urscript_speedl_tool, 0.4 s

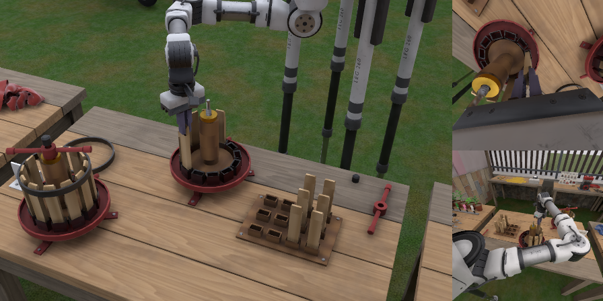R -118 796 1107, 0 100 -1, -80 0 -60, 8. Base. Camera 1016, 0 62 78, 100 1 0

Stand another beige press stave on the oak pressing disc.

speedl(in_tool([0.000, 0.001, 0.066, -0.01, 0.00, 0.00]), a=5)
rq_move(255)
set_base([0.000, 0.000, 0.000])
